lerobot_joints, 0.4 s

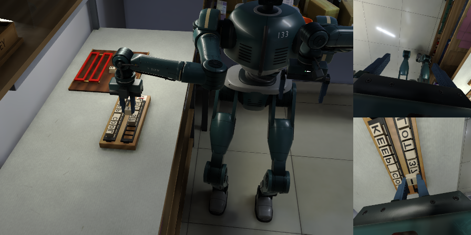R joints 89 -16 82 107 88 97 87, 369 -459 923, 0 -1 -100, -5 100 -1, 24. L joints 123 35 -96 104 -61 97 -111, 398 122 1069, 0 0 -100, 0 -100 0, 110. Torso joints 317. Base. Camera 1467 -58 1790, -77 -16 -62, -19 98 -1
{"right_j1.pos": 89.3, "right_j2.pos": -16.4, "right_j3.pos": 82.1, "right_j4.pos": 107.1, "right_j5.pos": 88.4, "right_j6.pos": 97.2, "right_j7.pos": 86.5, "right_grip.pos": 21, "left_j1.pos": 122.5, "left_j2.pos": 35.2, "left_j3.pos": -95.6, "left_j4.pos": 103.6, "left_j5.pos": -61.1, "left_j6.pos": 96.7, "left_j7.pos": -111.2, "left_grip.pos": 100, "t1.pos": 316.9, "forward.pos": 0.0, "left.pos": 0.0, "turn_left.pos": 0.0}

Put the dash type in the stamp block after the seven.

{"right_j1.pos": 87.0, "right_j2.pos": -18.0, "right_j3.pos": 84.3, "right_j4.pos": 105.2, "right_j5.pos": 91.9, "right_j6.pos": 95.0, "right_j7.pos": 90.0, "right_grip.pos": 11, "left_j1.pos": 122.5, "left_j2.pos": 35.3, "left_j3.pos": -95.6, "left_j4.pos": 103.6, "left_j5.pos": -61.1, "left_j6.pos": 96.7, "left_j7.pos": -111.2, "left_grip.pos": 100, "t1.pos": 316.9, "forward.pos": 0.2, "left.pos": -0.1, "turn_left.pos": 0.0}
